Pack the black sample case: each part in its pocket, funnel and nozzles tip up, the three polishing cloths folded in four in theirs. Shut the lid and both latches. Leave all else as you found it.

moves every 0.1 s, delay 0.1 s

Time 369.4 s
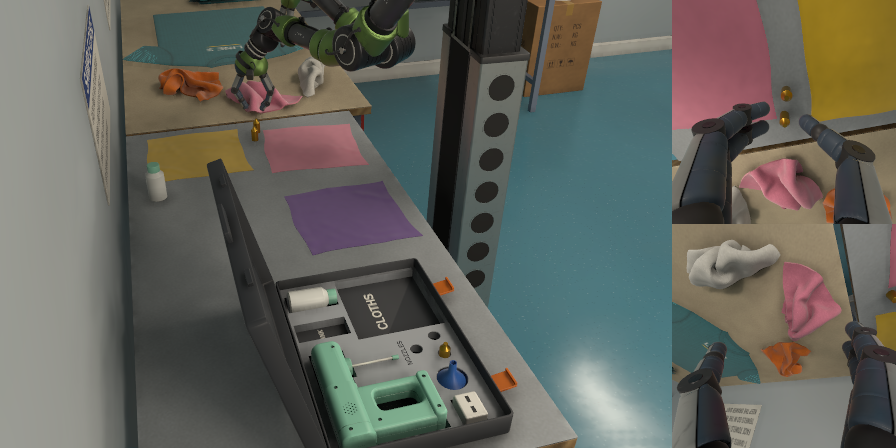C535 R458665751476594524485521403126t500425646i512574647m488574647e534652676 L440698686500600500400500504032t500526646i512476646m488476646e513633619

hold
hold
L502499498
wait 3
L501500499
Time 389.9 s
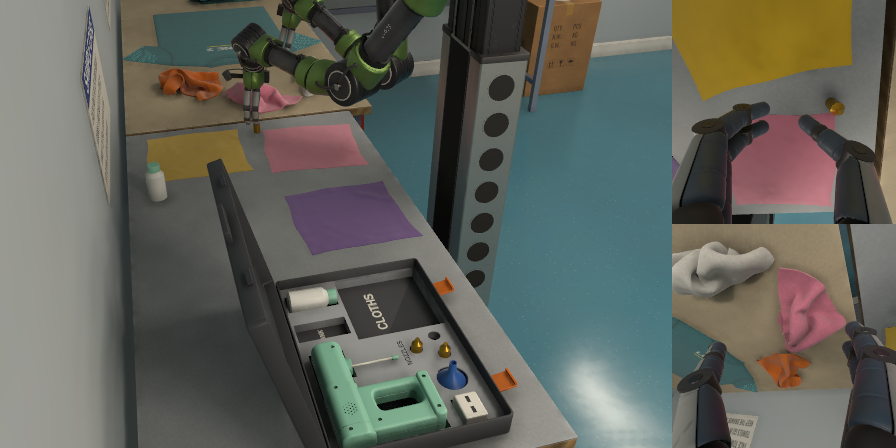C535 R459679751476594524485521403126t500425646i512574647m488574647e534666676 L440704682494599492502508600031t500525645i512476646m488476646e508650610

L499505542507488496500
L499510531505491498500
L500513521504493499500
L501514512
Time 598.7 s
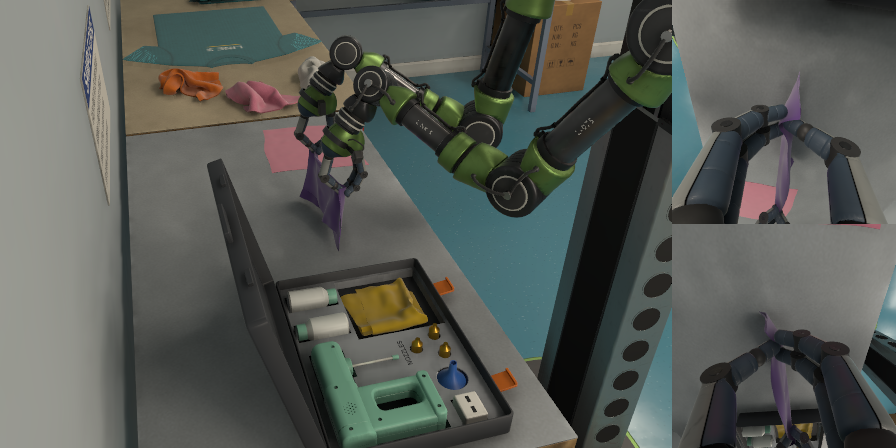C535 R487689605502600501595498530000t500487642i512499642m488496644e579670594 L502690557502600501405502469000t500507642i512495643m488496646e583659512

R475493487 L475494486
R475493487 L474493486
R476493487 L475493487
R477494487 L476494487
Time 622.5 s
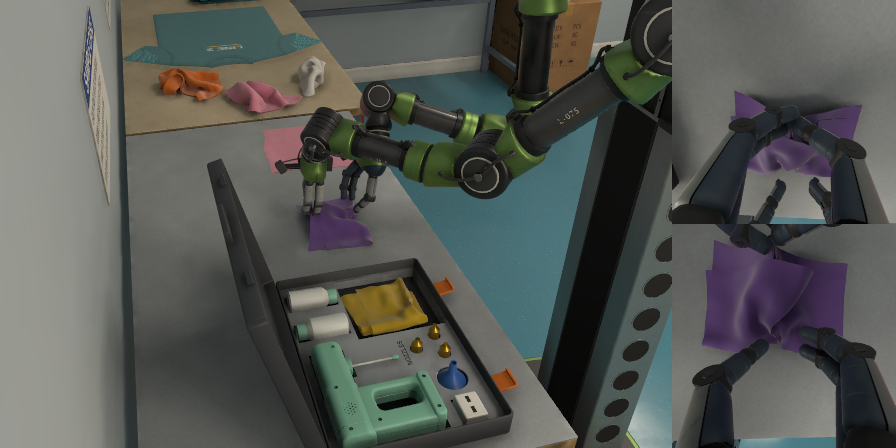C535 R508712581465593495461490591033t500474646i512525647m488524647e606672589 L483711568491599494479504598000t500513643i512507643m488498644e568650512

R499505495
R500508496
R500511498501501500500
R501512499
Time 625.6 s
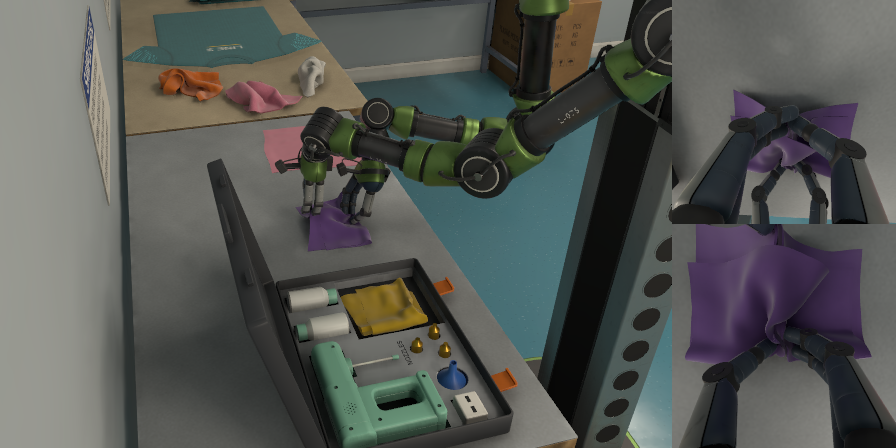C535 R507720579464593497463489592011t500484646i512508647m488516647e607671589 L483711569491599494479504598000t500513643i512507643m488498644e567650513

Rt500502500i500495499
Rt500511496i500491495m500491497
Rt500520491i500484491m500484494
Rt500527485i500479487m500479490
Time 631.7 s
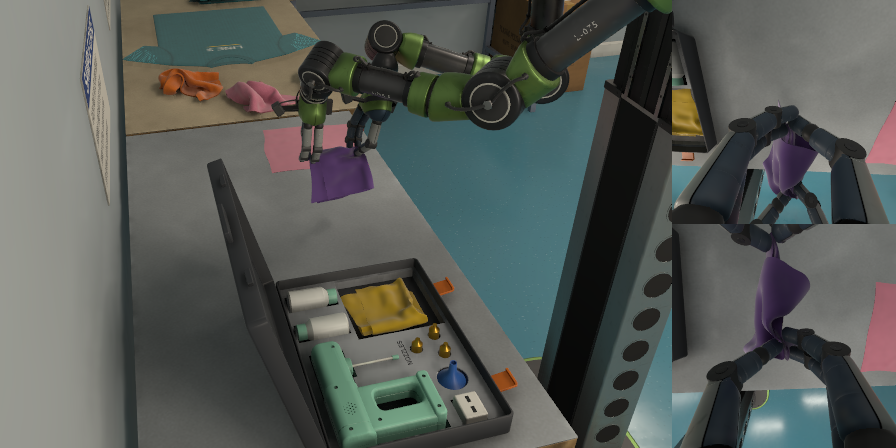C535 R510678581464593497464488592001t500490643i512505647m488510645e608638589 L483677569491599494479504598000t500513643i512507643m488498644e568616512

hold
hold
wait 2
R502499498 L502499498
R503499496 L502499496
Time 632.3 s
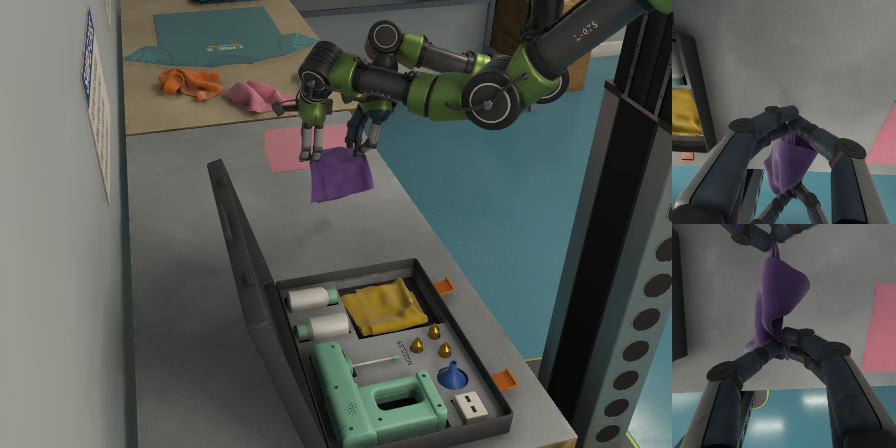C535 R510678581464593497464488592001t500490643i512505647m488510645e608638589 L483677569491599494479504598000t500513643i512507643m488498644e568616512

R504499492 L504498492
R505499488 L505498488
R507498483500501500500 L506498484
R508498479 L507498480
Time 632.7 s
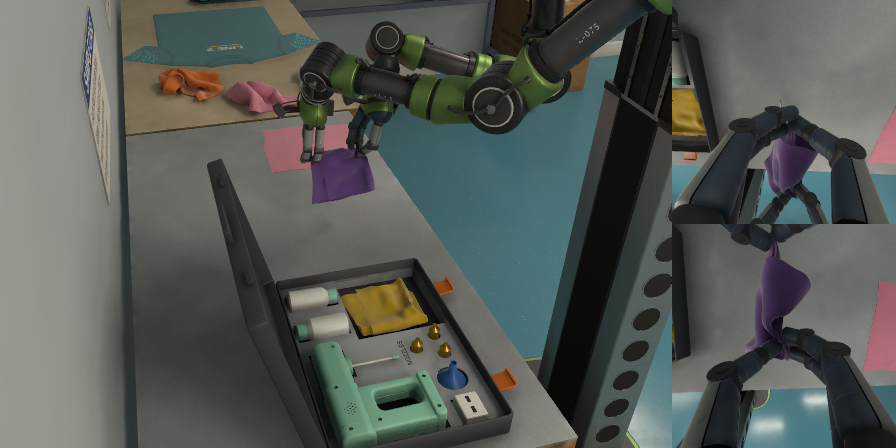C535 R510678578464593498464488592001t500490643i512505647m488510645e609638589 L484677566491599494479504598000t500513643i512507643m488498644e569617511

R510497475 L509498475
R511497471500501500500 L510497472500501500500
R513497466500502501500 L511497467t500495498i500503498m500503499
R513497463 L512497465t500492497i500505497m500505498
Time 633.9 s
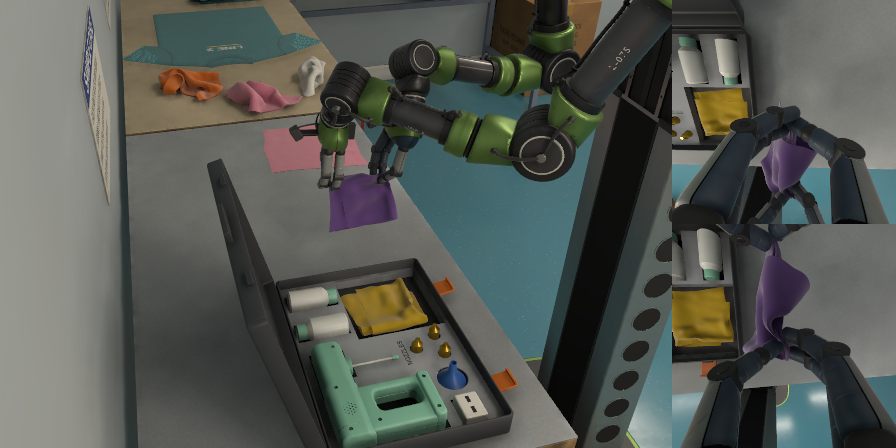C535 R522676546464593500469488594000t500491643i512505647m488510645e614636598 L495675535490599495481503598000t500512642i512508643m488499643e584630495

R514496459 L513497462
R514497460499501500500 L513497461
R514497460499501500500 L513497462
R515497461499502500500 L513497462
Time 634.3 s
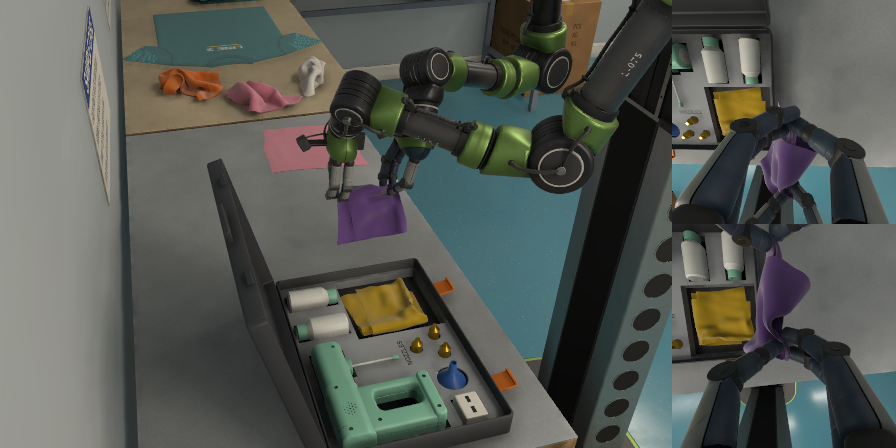C535 R526675533464593501471488595000t500491643i512505647m488510645e610637600 L499674523490599495482503598000t500512642i512508643m488499643e590633490

R514497461 L513498463
R514498462 L512498463
R513499463499501500500t500515492i500483491m500489495 L512499464500501500500
R513499464t500516492i500482491m500488495 L511500465
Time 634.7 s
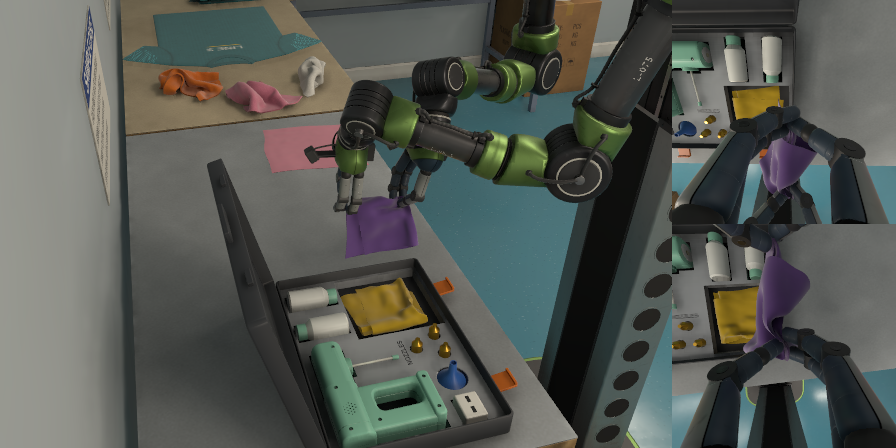C535 R530674521464593501473488595000t500491643i512505647m488510645e605638599 L503674511490599495482503598000t500512642i512508643m488499643e595635486

R512500465t500513494i500484492m500490496 L511501466
R511500466t500516492i500482491m500488495 L510501467
R511501467500500500500t500515493i500483491m500489495 L510501468
R510502468t500511495i500486493m500492497 L510501468
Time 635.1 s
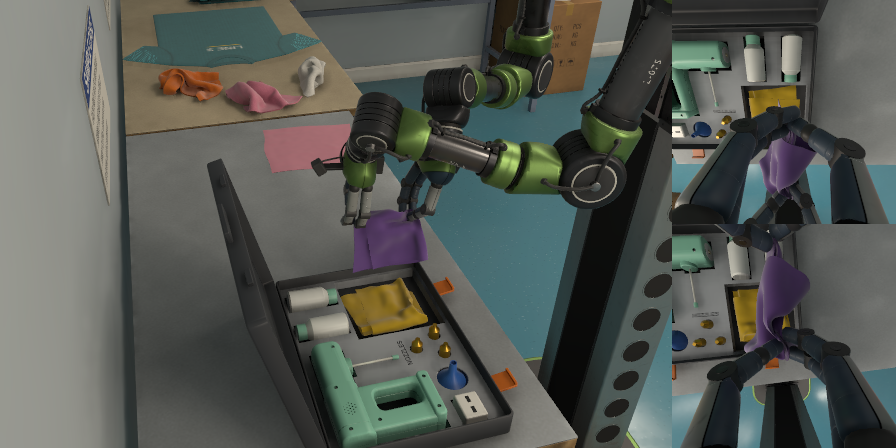C535 R534675510464593501473488596000t500491643i512505647m488510645e600638595 L506674500490599496483503598000t500512642i512508643m488499643e599636483

R510502468t500514494i500484492m500490496 L509502468
R510502469t500508497i500488495m500494498 L509502469
R510502470i500489495m500495498 L509502471
R509502473t500509496i500488494m500493497 L508502473
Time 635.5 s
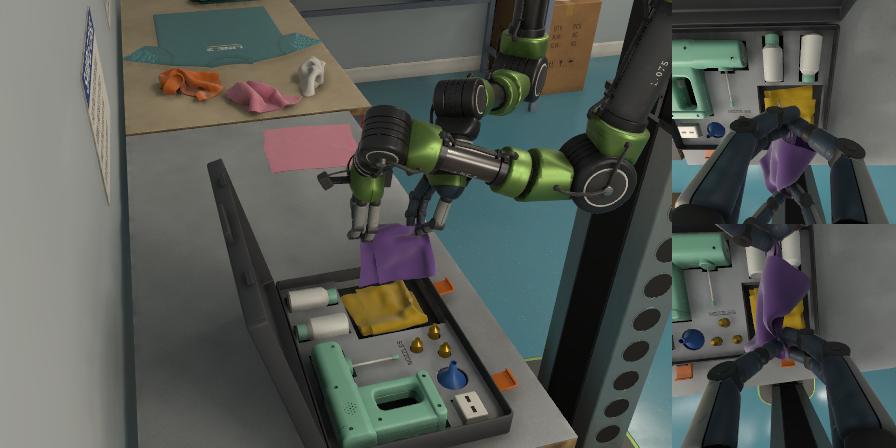C535 R537675500464593502473488596000t500491643i512506647m488510645e596638589 L509675490490599496483503598000t500512642i512508643m488499643e602636481

R508501476t500512495i500485493m500491496 L508502476
R507501479t500508497i500489495m500494498 L506501479
R506500483 L505501483
R505500487 L504500486t500486493i500509494m500510495
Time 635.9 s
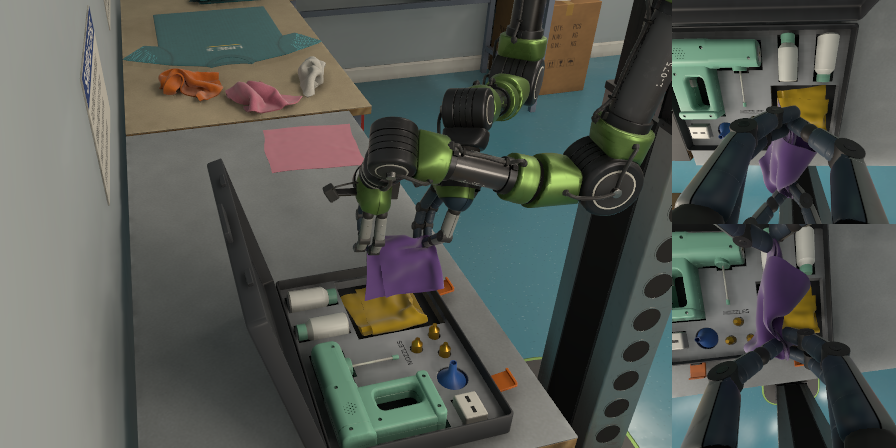C535 R539676492464593502473488596000t500490644i512506647m488510645e593638584 L512675482490599496483502598000t500512642i512508643m488499643e604637480

R504500490i500488495 L504500490t500492496i500505497m500505497
R503500494 L503500494t500497499i500501500m500501500
L502500497i500501499
R502499499 Lt500497499
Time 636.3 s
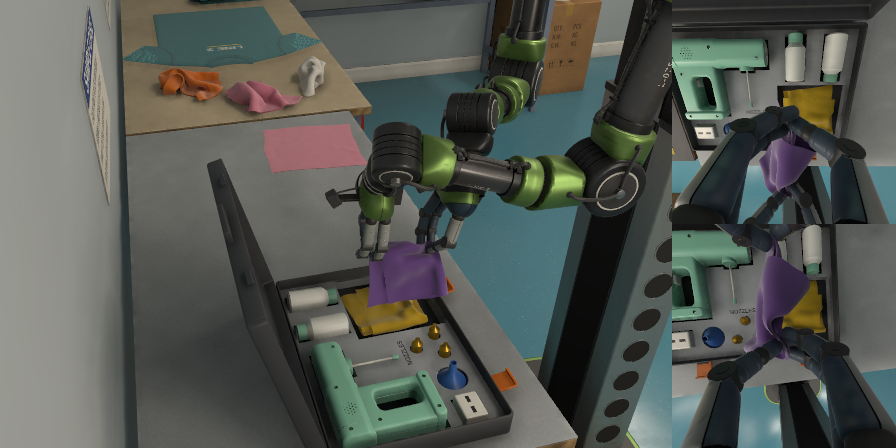C535 R540676488464593502473488596000t500490644i512505648m488510646e592638581 L512676479490599496483503598000t500513643i512507644m488498644e604637480

Lm500502499
Rt500509496
hold
hold
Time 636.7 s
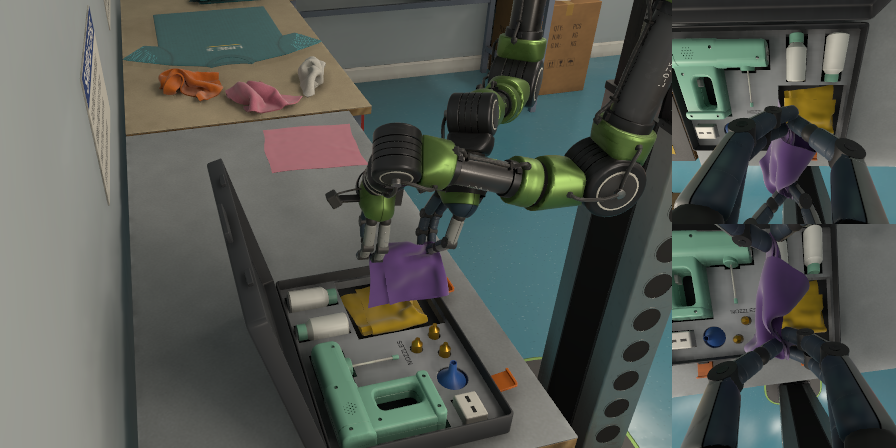C535 R540676488464593501473488596000t500490644i512505648m488510646e592638581 L513676479490599495483503598000t500513643i512506643m488498644e604637480

hold
hold
R501500502 L500499502
hold
hold
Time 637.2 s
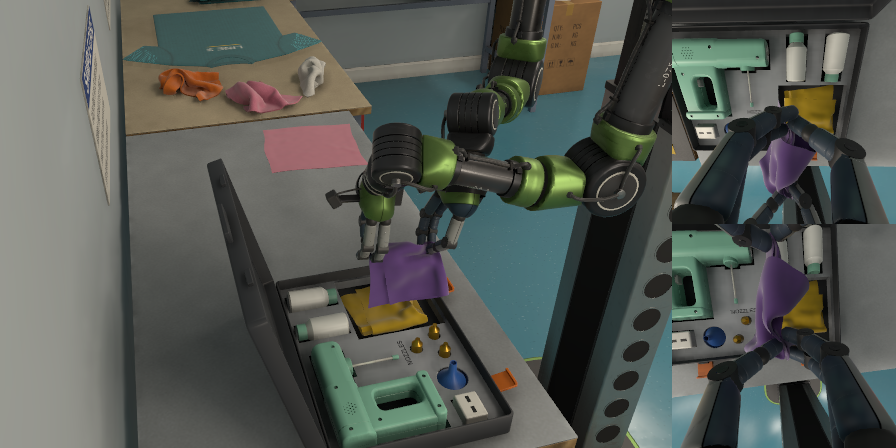C535 R540676488464593501473488596000t500490644i512505648m488510646e592638581 L513676479490599495483503598000t500513643i512506643m488498644e604637480

hold
R501499501
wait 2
R501501501 L501501501
R501503501 L500503501
R501506501 L500506501
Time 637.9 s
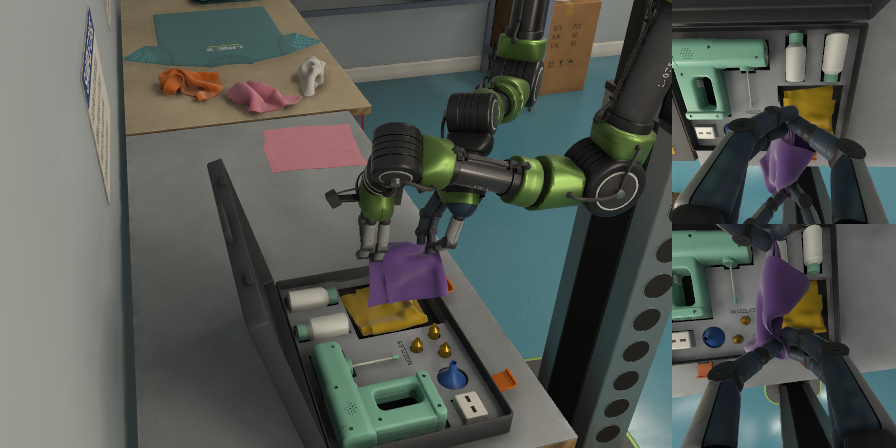C535 R540677488464593501473488596000t500490644i512505648m488510646e592638581 L512676479490599495483503598000t500513643i512506643m488498644e604637480

R500510501 L500509501
R500514502 L500514501
R500518502 L499518501
R499520503 L499520502
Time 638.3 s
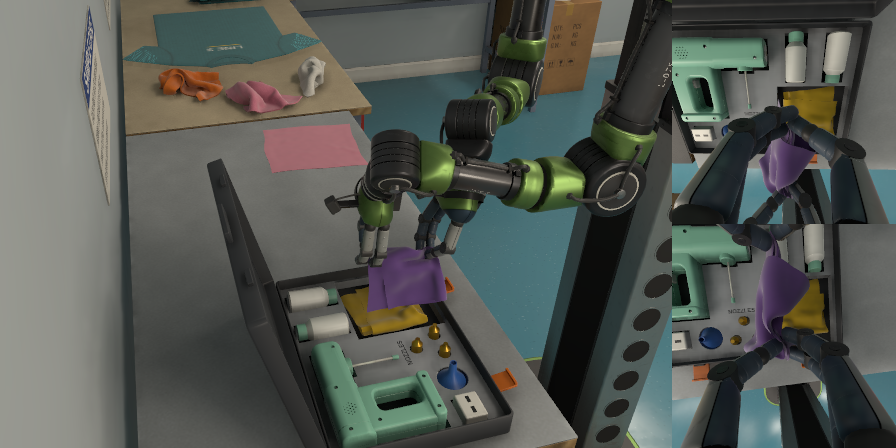C535 R540680489464593501473488596000t500490644i512505648m488510646e592638582 L512679479490599495483503598000t500513643i512506643m488498644e604637480

R499521504 L499521504
R499521506t500510496i500487494m500493497 L499521506
R499521508t500509496i500488494 L498521508
R498519511 L498519511
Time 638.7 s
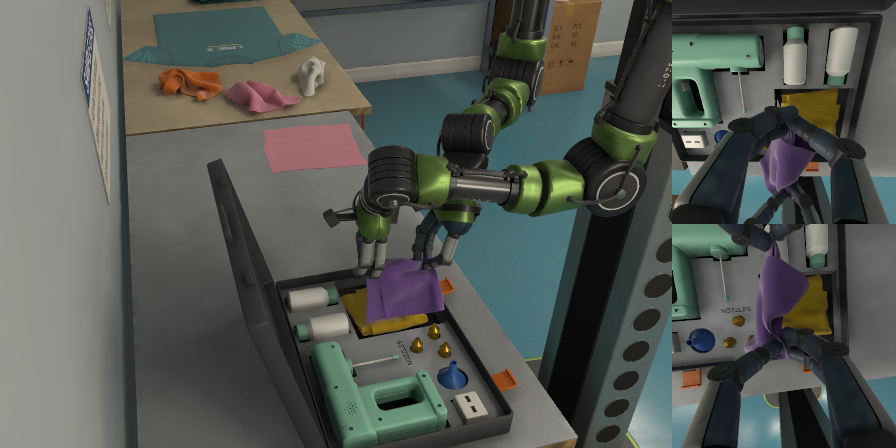C535 R539687490464593502473488596000t500490644i512505648m488510646e593638583 L511686480490599495483503598000t500513643i512506643m488498644e605637480

R497518513 L497518514
R497518515 L497517515
R497517515 L497517516
R498517516 L497517516
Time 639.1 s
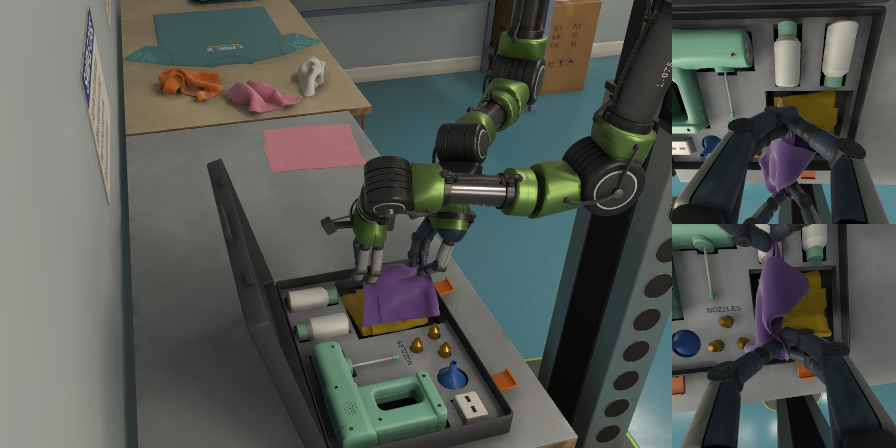C535 R538693494464593501473488596000t500490644i512505648m488510646e594638585 L510692484491599495483503598000t500513643i512506643m488498644e604637480

R497517516 L497517516
R498517516 L497517516
R497517516 L496517516
R497516516 L497516516
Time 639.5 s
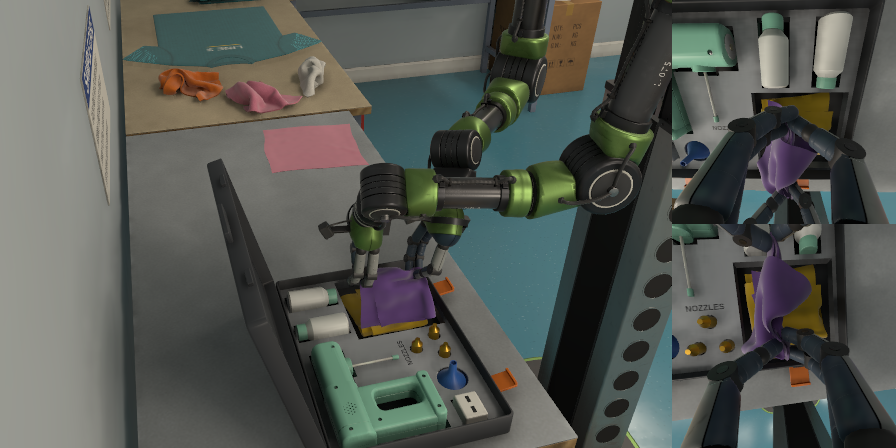C535 R536699498464593501473488596000t500490644i512505648m488510646e596638588 L509698489491599495483503598000t500513643i512506643m488498644e604637481

R497516516 L497516516
R498515516 L497515516
R498514516 L497515515
R498513516 L497514516
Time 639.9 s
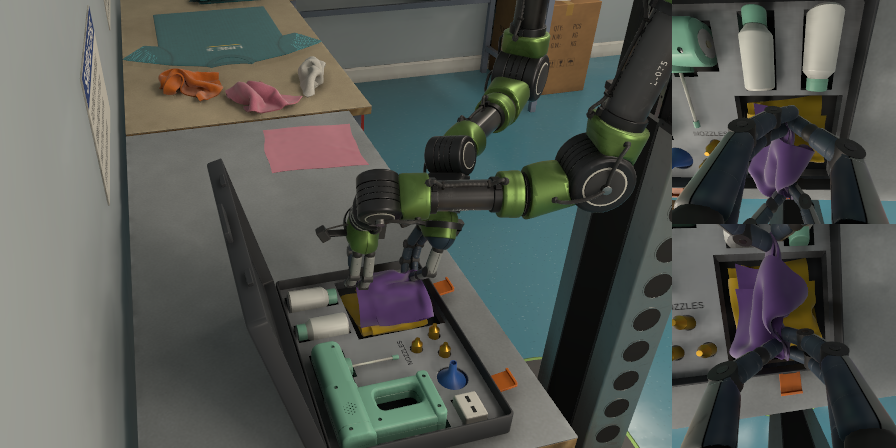C535 R535704503464593501473488596000t500490644i512505648m488510646e597638591 L508704494491599495483503598000t500513643i512506643m488498644e602636482

R497513516 L497513515
R498513516 L497513516
R498513516 L498513516
R498512515 L498513515
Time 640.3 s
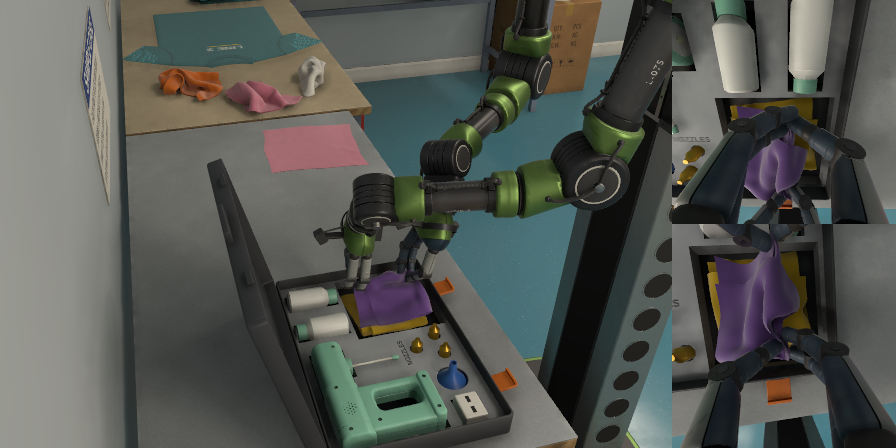C535 R534708508464593501473488596000t500490644i512505648m488510646e599638593 L506708499490599495483503598000t500513643i512506643m488498644e600636483

R498511514 L498512515
R498510513 L498511513
R498509511 L498508511
R499507508 L499506508
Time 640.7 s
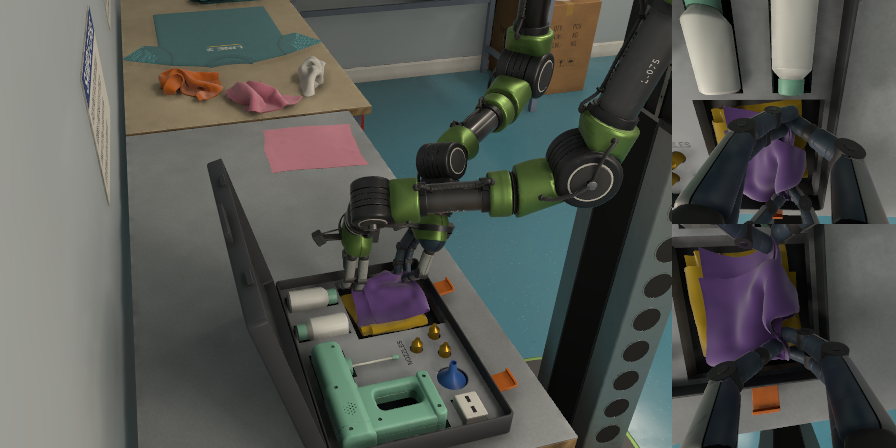C535 R533712513464593501473488596000t500490644i512505648m488510646e600638595 L505712503491599495483503598000t500513643i512506643m488498644e598636484

R500504506 L499504506
hold
hold
hold
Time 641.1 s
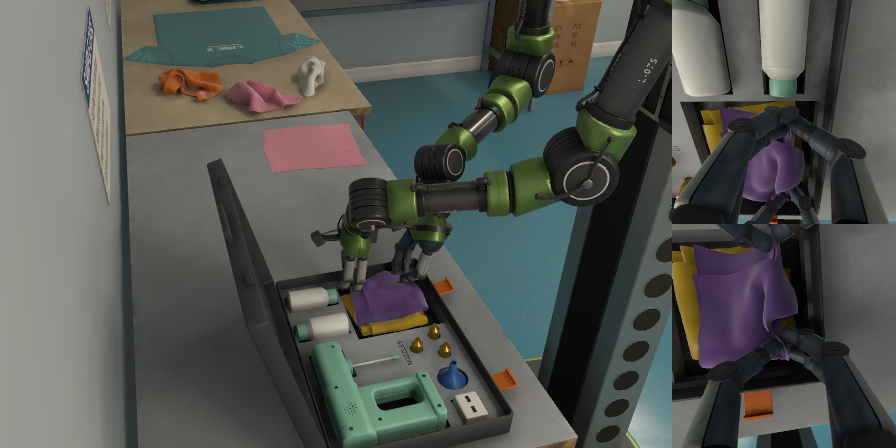C535 R533714515464593501473488596000t500490644i512505648m488510646e601638596 L505714505490599495483503598000t500513643i512506643m488498644e597635484

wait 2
Rt500508497i500489495m500494498 Li500501499m500501499
Rt500502499i500497497m500499499 Lt500501500i500493501m500495500
Rt500493501i500509499m500506501 Lt500506502i500481503m500486502
Rt500488502i500515499m500510501 Lt500509503i500480503m500483503
Rt500488502i500516500m500510501 Li500479502m500486502
Ri500510500m500506500 Lm500492501
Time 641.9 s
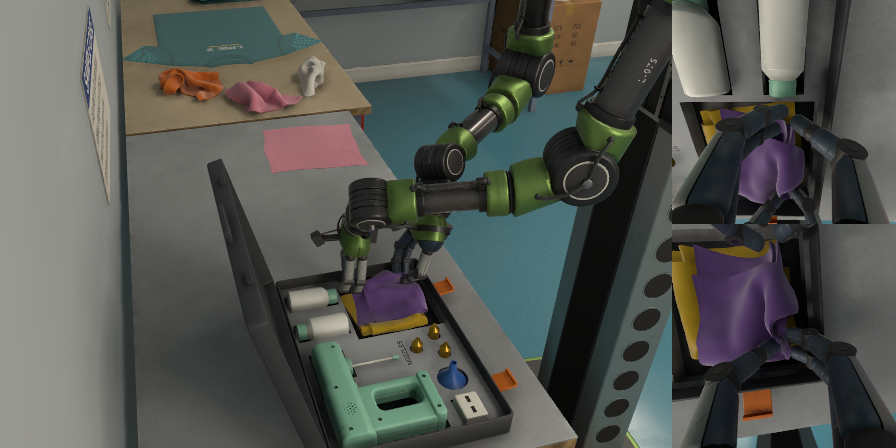C535 R533714515464593501473488596012t500485645i512512646m488515646e601638596 L505714505490599495483503598011t500517644i512492645m488487645e597635484

Rt500497500i500504500 Lt500502500
hold
hold
hold
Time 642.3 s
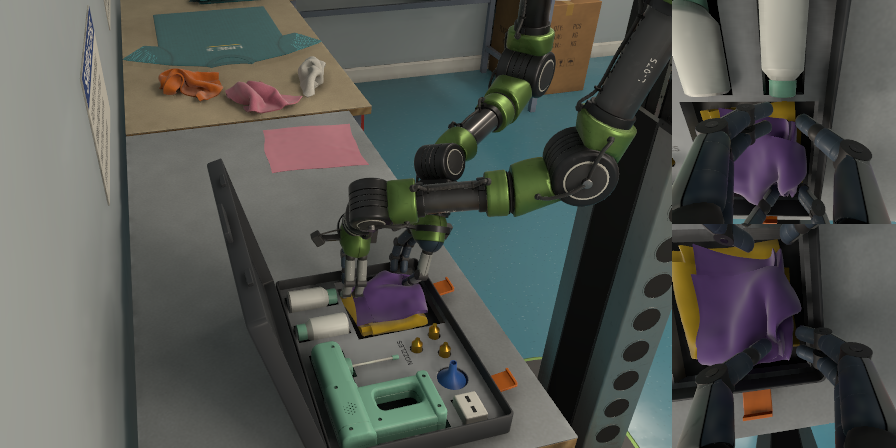C535 R533714515464593501473488596026t500478645i512521647m488521646e601638596 L505714505490599495483503598026t500522645i512479646m488479646e597635484

R501498500 L501498500
R501496500 L501496500
R501492500 L501492500
R501489500 L501488500
R501486500 L501485500
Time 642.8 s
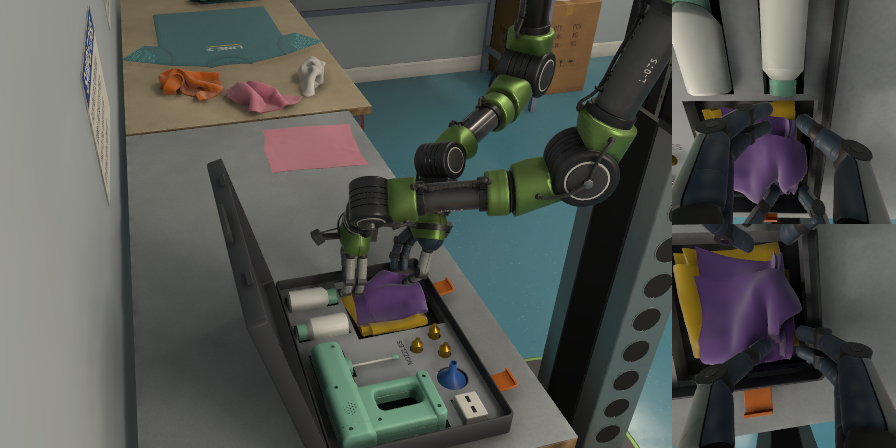C535 R533712515464593501473488596026t500478645i512521647m488521646e601638596 L505712505490599495483503598026t500522645i512479646m488479646e597635484

R501484501 L501484500
R501483501 L501483500
R501483501 L500483501
R501483504 L500482502
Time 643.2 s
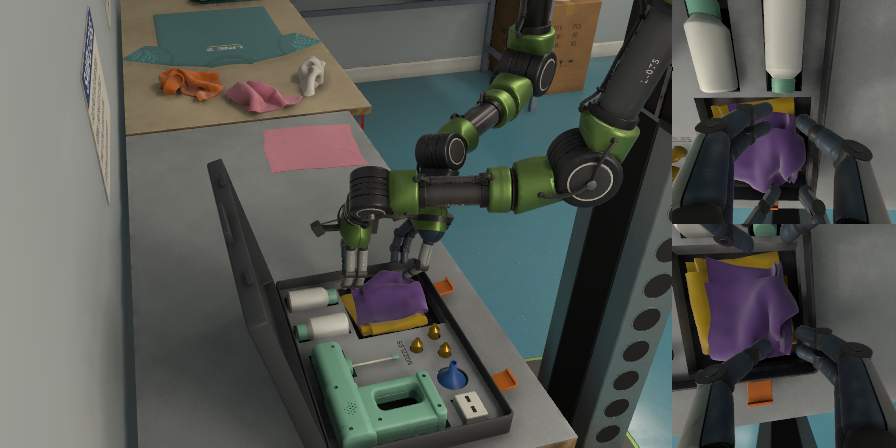C535 R533707515464593501473488596027t500478645i512521647m488521646e602638597 L505707505490599495483503598026t500522645i512479646m488479646e598636484

R502483507 L500482504
R503483513 L499482507
R504482517 L499483510
R505482520 L498483512
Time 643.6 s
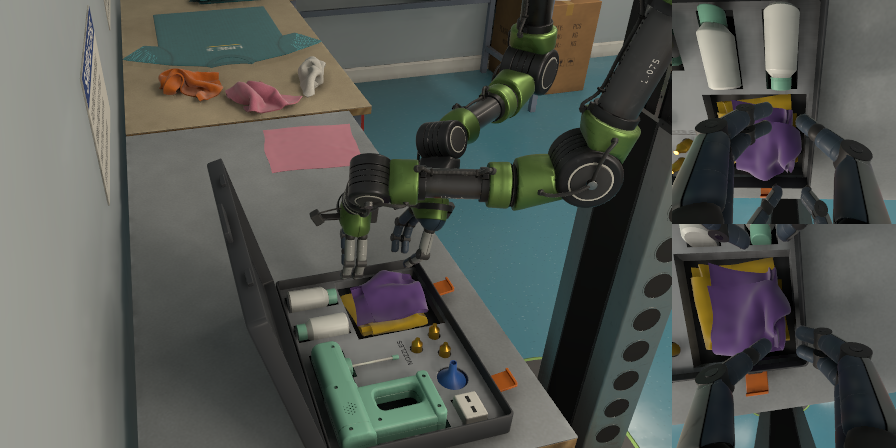C535 R533702517464593501473488596027t500478645i512521647m488521646e603638599 L505702506490599495483503598026t500522645i512479646m488479646e599636484

R506483521 L497483513
R505483522 L497482513
R505483522 L497482513
R505484521 L498483513
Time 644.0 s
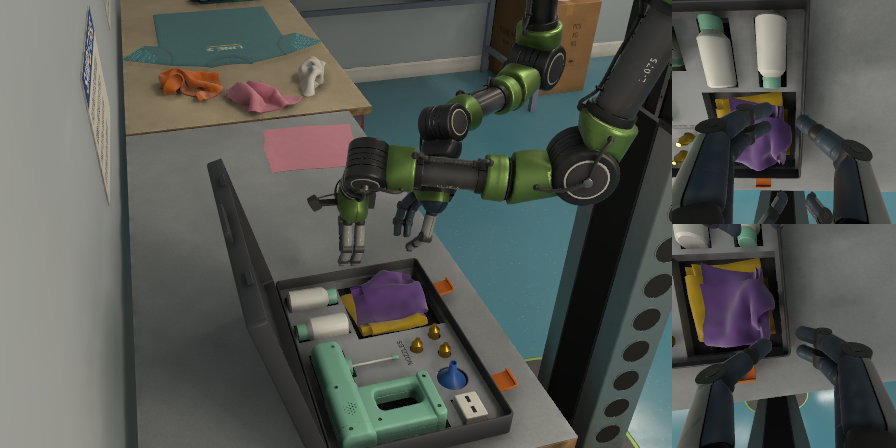C535 R534696524464593501473489596027t500478645i512521647m488521646e608637603 L503697510490599495483503598026t500522645i512479646m488479646e598635485

R505485520 L498484512
R504488516 L499487509
R503491511 L499491507
R502494506
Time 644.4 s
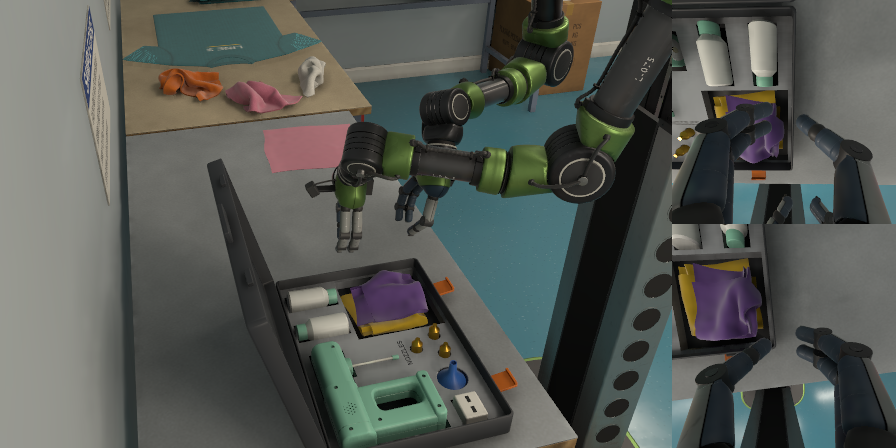C535 R535692530464593501473489596027t500478645i512521647m488521646e613636606 L502692514490599495483503598026t500522645i512479646m488479646e596635486

R502497503
hold
hold
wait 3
R501500499 L501499499
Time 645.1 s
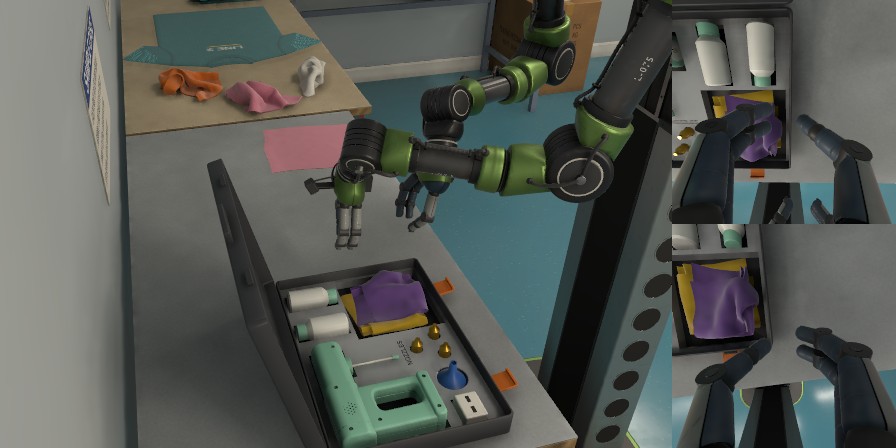C535 R536691531464593501473488596027t500478645i512521647m488521646e614635607 L502691515490599495483503598026t500522645i512479646m488479646e596635487

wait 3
R500499501499501500500t500496500i500505500m500505500 Lt500496500i500503500m500504500
R499499503499502499500t500487500i500513500m500513500 Li500504500
R498498507499504499500t500486500i500514500m500514500 Lt500496500m500505500
R497497511498505498500 L502500499t500496500i500504500m500505500
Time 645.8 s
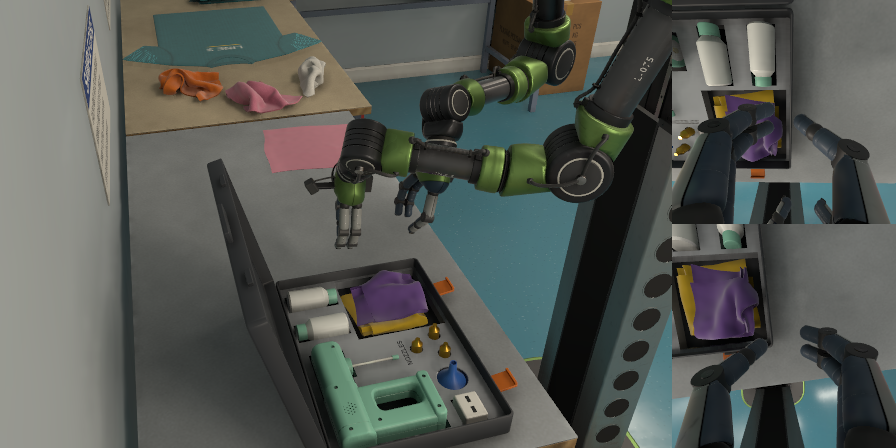C535 R535691531464593501474489596042t500470646i512529647m488528647e614635607 L502691515490599495483503598020t500519645i512482646m488482646e596635487

R496496515497507498500 L504502497502499500500t500496500i500504500m500505500
R494495519496509497500 L507506493504499500500t500496500i500504500m500505500
R493494522495511496500 L512512487507498499500t500496500i500504500m500505500
R492494525495512496500 L517517482510497499500t500496500i500504500m500505500
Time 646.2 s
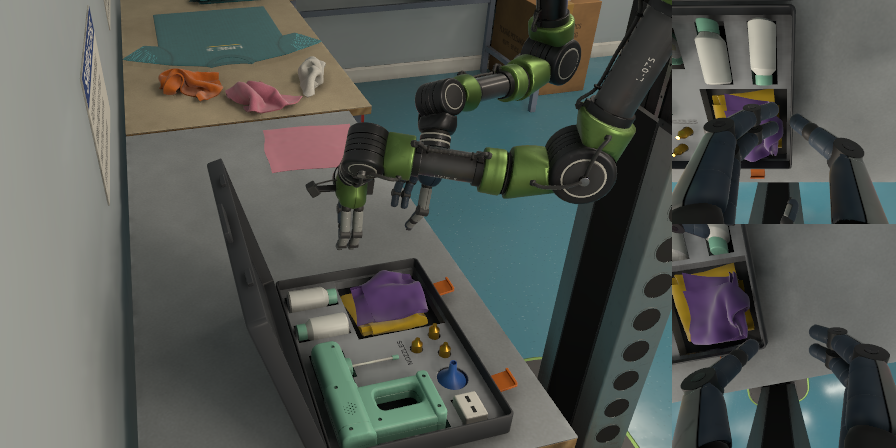C535 R533690536467594500482493598055t500463645i512536647m488535646e616635606 L503692513490600498482500598010t500514645i512486646m488488647e597635486

R491493527495513496500 L520521478512497499500t500496500i500504500m500505500
R491493528495514496500 L521523476513496499500t500496500i500504500m500505500
R490493528495514496500 L521523476514496499500t500495500i500504500m500505500
R491493528494514496500 L521524476514496498500t500495500i500504500m500503500
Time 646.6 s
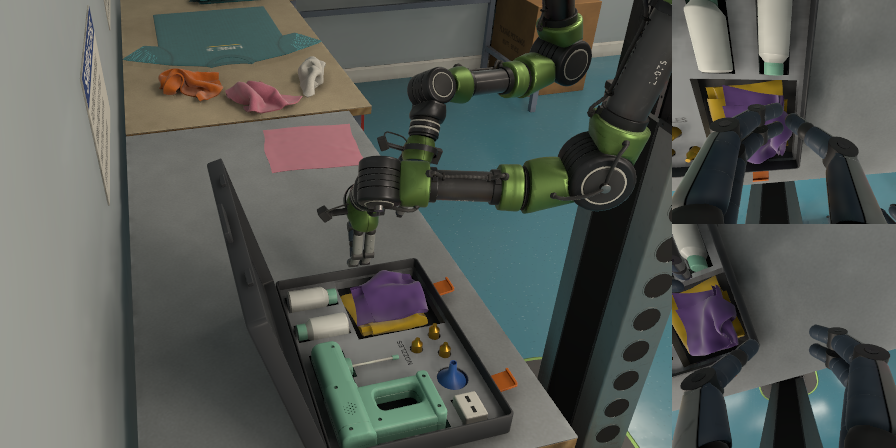C535 R530688545472596499496500600056t500463645i512536647m488536646e621634604 L509699507491599510478488597000t500509645i512491646m488494647e603637483

R491494528495514495500 L520523478513497499500i500504500
R491494528495514495500 L518523481511497499500t500498499i500502500m500503499
R490494526496514496500 L513521488508498499500t500490495i500507497m500509496
R490494525496514496500 L508520495t500482489i500514493m500516492
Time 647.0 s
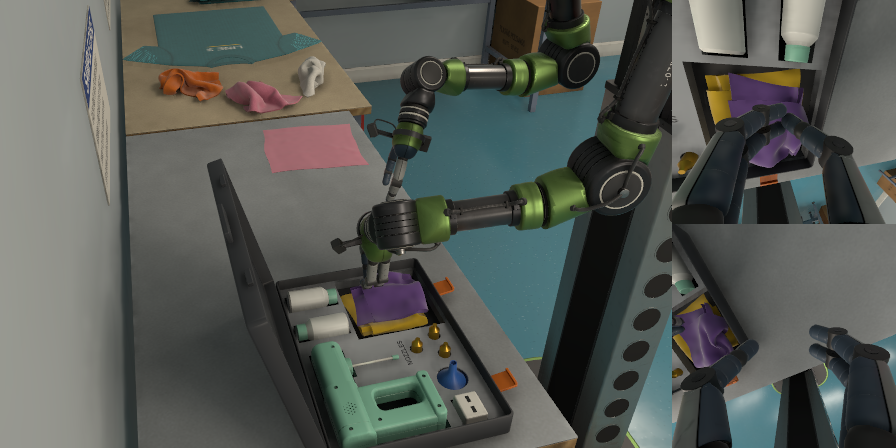C535 R527686553477597497512506599056t500463645i512536647m488536646e624634600 L515706501492597524475475593000t500506645i512494646m488496647e607637481

R490495523497514497500 L503517502t500480488i500515492m500517491
R490496521497515497500 L500514507t500488494i500509496m500511495
R490497519498515497500 L498510512t500495498i500503498m500505497
R490497518499515497500 L497507516t500502501i500498501m500499500
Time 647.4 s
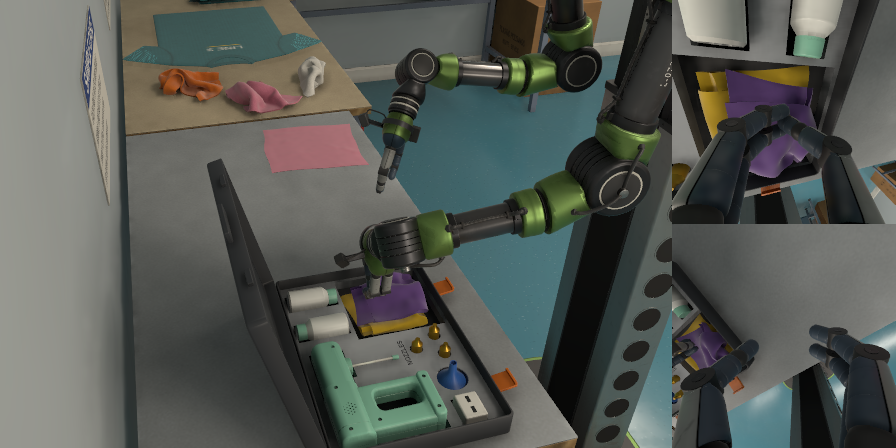C535 R524685561481598496527509596056t500463645i512536647m488536646e624634596 L516712501493596527474472593000t500502643i512497645m488498646e607637481

R490498517499515497500 L496504518m500501500
R490498517500516497500 L496503518t500492496i500506497m500509496
R490498516499516497500 L496503517t500482490i500514493m500517492
R490498516500516498500 L497505516t500478487i500517491m500520490
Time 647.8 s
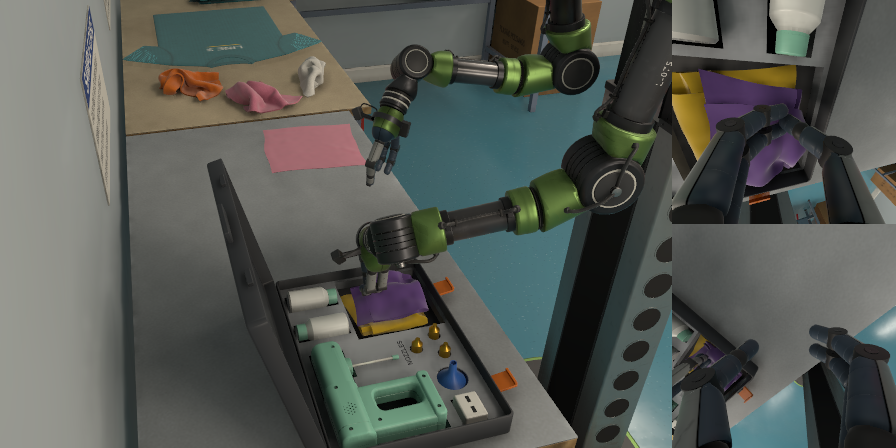C535 R520684566484599498544509590056t500463645i512536647m488536646e623635594 L514714507493596526474473593000t500503643i512496645m488498646e605637481

R491498516499515498500 L498507512t500480487
R491498516500515498500 L499508508m500518490
R491498516499515497500 L500508504
R490498516499515497500 L500506503t500482489
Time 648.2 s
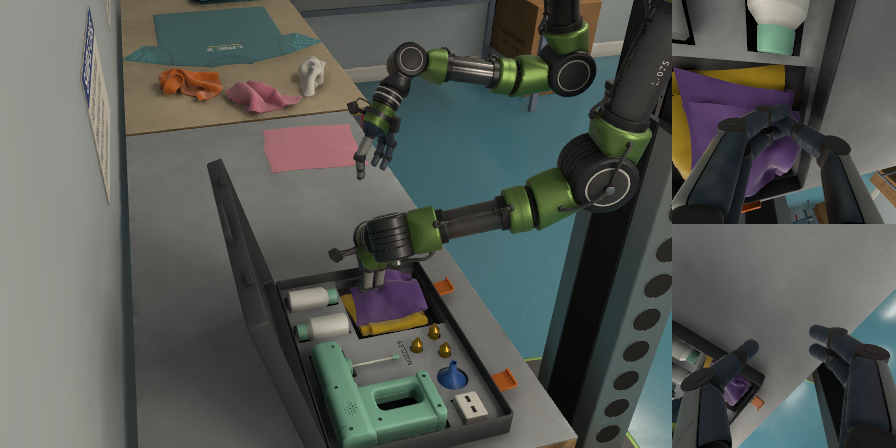C535 R517684571487599500558508581056t500463645i512536647m488536646e621635592 L513716510493596526474473593000t500500642i512498645m488500646e603637482

R490498516499516497500 L500500501
R490498516500516497500 L501494500
R490498516500516497500 L501486499
R490497516500515498500 L502481498
